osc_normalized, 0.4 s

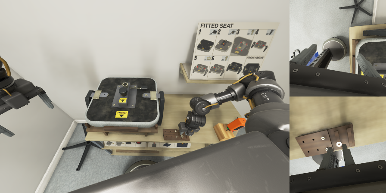R 286 -346 72, 0 0 -100, -28 -96 0, 26. L 378 314 453, -11 12 -99, 81 -56 -16, 110. Base. Head -15 50. Camera 124 -21 752, 62 -17 -77, -26 -97 0

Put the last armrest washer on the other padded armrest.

[-0.016, -0.009, -0.021, 0.000, 0.000, 0.000, 0.53, 0.000, 0.000, 0.000, 0.000, 0.000, 0.000, -1.00, 0.000, 0.000, 0.000, 0.000, 0.000]
